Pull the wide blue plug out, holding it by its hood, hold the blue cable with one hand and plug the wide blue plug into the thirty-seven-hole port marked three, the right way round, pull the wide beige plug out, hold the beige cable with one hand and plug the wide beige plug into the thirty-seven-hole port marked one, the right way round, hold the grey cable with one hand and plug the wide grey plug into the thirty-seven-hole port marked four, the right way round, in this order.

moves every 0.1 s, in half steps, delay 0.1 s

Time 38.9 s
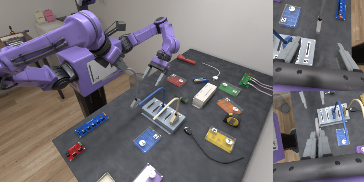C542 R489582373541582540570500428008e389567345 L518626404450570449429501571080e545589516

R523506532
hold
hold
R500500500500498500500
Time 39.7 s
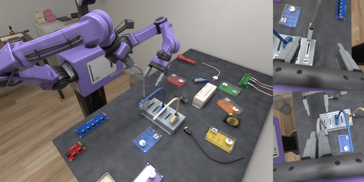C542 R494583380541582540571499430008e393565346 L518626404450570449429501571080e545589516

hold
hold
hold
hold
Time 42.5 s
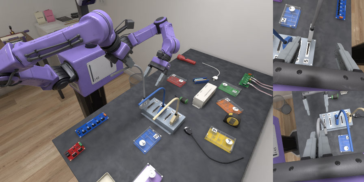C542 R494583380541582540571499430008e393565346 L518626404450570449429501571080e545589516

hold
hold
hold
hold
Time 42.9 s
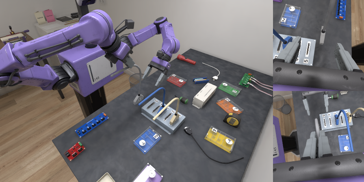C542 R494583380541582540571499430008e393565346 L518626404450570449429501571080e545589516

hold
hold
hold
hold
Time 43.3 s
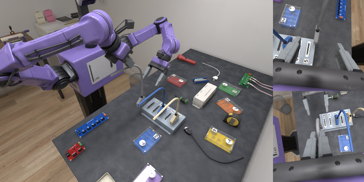C542 R494583380541582540571499430008e393565346 L518626404450570449429501571080e545589516

hold
hold
hold
hold
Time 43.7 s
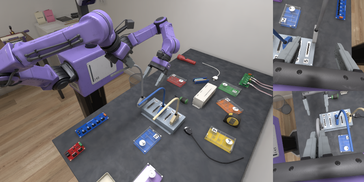C542 R494583380541582540571499430008e393565346 L518626404450570449429501571080e545589516

hold
hold
hold
hold
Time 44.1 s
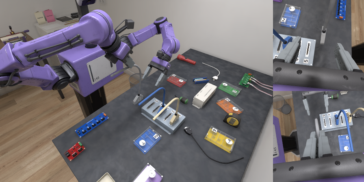C542 R494583380541582540571499430008e393565346 L518626404450570449429501571080e545589516

hold
hold
hold
hold
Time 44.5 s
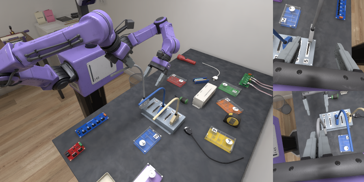C542 R494583380541582540571499430008e393565346 L518626404450570449429501571080e545589516

L492510491
L483522481499500502500
L469538469
L461548459498498503493
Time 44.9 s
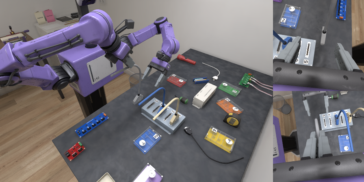C542 R494583380541582540571499430008e393565346 L516628402450570449429501571080e546589514

L456554456498496503500
L458552457498496503492
L462548462
L466542467499498502493
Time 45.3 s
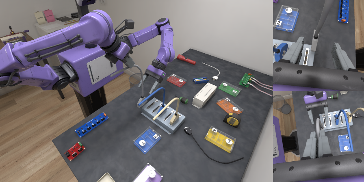C542 R494583380541582540571499430008e393565346 L511636396449568448429500570067e547589508

L473536471
L477530475
L486520485497500501500
hold
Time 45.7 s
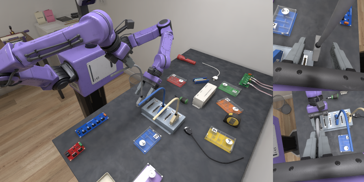C542 R494583380541582540571499430008e393565346 L505643390449568447428500570060e549589500

hold
L500500500500500500460
L500498500500500500460
L500500500500500500460
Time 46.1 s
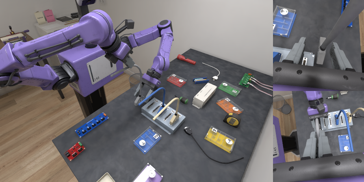C542 R494583380541582540571499430008e393565346 L505643390449567447428500570030e549589500

L500498500500500500480
hold
hold
R514500496499500502500 L514500499501500498500
R529502494498500503500 L530502496
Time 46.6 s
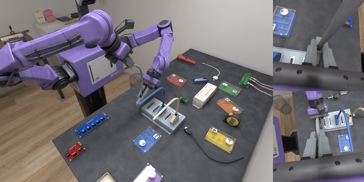C542 R494583380541582540571499430008e393565346 L505643390449567447428500570014e549589500

R550504489e547480515 L552504493504500498500
R565506487495502504500e559480518 L570504490504502498500
R573506484e567482520 L580504488505502496500
R574508483495502504500 L580504488505502496500
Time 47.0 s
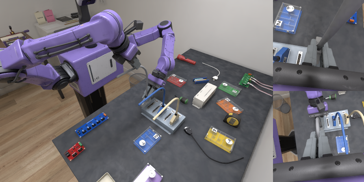C542 R504584378538584539571500429008e402562349 L515644389449569449429500570014e549591499

R567514483496500502500 L572510491503500495500
R556520486495500504500 L561518491503500495500e502502485
R537528491 L540524495502500497500
R518528497496500502500 L521526496
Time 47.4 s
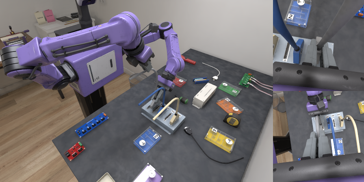C542 R514587376536586537571500429008e412561351 L525646387451571450429500571014e550592497

R505522499 L507520500
R498512499497500501500
L500504500
hold
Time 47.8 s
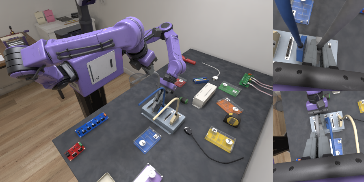C542 R514590375536586536571500429008e413562351 L526649387451572450429500570014e550593496

hold
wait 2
R500504500 L497502501
R500506500 L498506499
R500510500 L498510499
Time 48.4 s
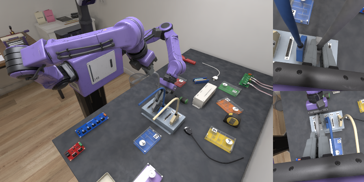C542 R514590375536586535571500429008e413562350 L526649387451572450429500570014e550593496

L500512500
R500506500 L500512500
R500504500 L500514500501500498500
R500506500 L500518500503500499500
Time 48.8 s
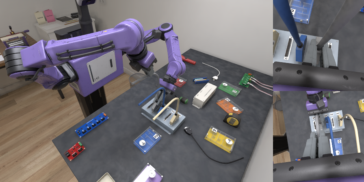C542 R514591375536586535571500429008e413562350 L526651387451571450429501570014e550593496

L500522500
R501506498 L500526500
L500532500504500500500
R503506499 L498534499505500499500
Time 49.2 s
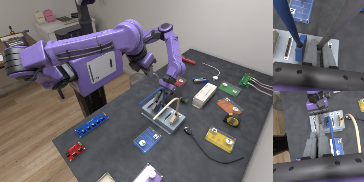C542 R514592376536586535571499429008e413562350 L526651387451571450429501570014e550594496

R504506498 L498538499
L498542499
L499546497
L499546497
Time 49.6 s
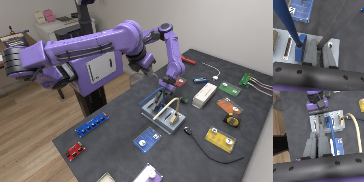C542 R513592376536586535571499429008e413562350 L526652387451571450429501570014e551594496

L502504497503500499500
L502504497505500499500
hold
hold
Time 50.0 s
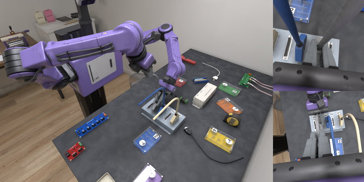C542 R514592375536586536571500429008e413563350 L526652387450571451429499570014e551594496

hold
hold
hold
L498498499
L498494499
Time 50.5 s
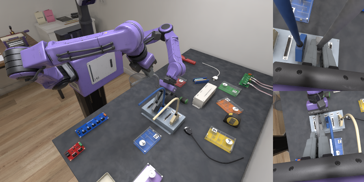C542 R514592376536586535571500429008e413562350 L526652387450571451429499570014e551594496

L498492499501500498500
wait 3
L497498501500500500500
hold
hold
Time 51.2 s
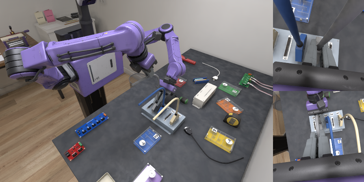C542 R514592375536586535571500429008e413562350 L526652387451572451429499570014e551594496

hold
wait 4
R497500501500500500522 L498500499500500500516
hold
L500500500
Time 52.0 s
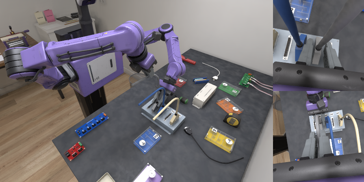C542 R514592375536586535571500429030e413562350 L526652387451572451429500570030e551594496

hold
R501498498 L502498504
R494486494 L508484509501500498500
R486470488 L517466519
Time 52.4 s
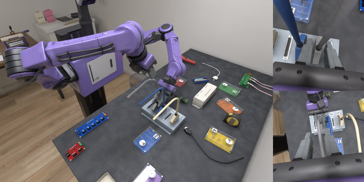C542 R514592375536586536571500429030e412562350 L526651387451572451429500570030e550594496

R476448477 L531448530
R464434466 L542436540
R453424453 L550426549
R443422442 L554420554
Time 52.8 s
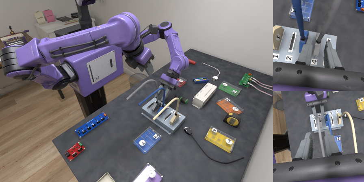C542 R509583370536586535571500429030e409561350 L532642393451572451429500570030e549592503

R438424439 L556416555
R439432442 L553420553
R451446453 L544434544
R464462466 L532452532
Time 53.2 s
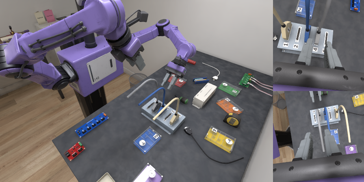C542 R501572362536586536571499429030e405560351 L540631401451572451429500570030e548591509

L520472518
R492492491
hold
hold
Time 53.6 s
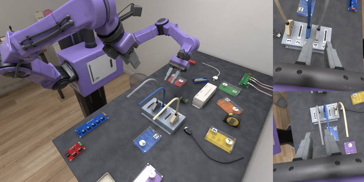C542 R497569359536586536571500429030e404560351 L543626404451572451429500570030e547590511

hold
hold
hold
hold
